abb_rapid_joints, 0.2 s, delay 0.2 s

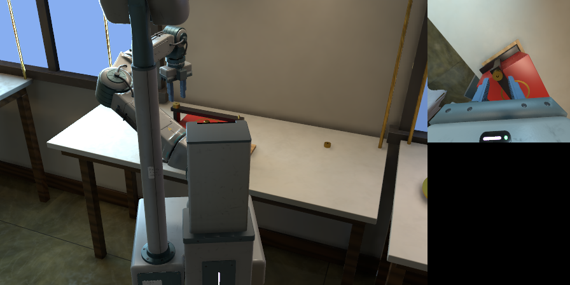R joints -58 65 -98 92 65 97 108, 570 96 228, 0 0 -100, 59 -81 0, 42. Torso joints 421. Base. Camera -1002 67 939, 86 -6 -50, -7 -100 0
MoveAbsJ [-58.5,65.2,-98.0,91.5,64.7,96.6,107.6], vmax, fine, tool0;
g_MoveTo 41.6;
Set_torso [420.9];
Set_base [0.0,0.0,0.0];

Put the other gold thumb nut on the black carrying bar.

MoveAbsJ [-49.4,58.8,-95.6,91.1,58.3,94.4,80.1], vmax, fine, tool0;
